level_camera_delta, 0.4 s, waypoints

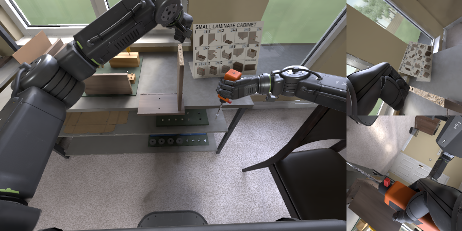R 175 358 409, -58 33 74, -76 9 -64, 25, tips 13 11 105, 17 55 106, 4 43 100, -11 41 96, -23 48 90. L 29 241 516, -6 94 34, -59 24 -77, 0, tips 18 -37 68, 14 -40 105, 5 -37 62, -8 -33 55, -19 -32 50. Base. Head -2 52. Camera 1344, 0 79 61, 100 0 0

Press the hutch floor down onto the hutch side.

R500500500500500500485t497523498i500484496m500489493r502492495l503493497 L497535544483488481500t500500500i500499500m500500500r500500500l500500500 B500500500 E499500
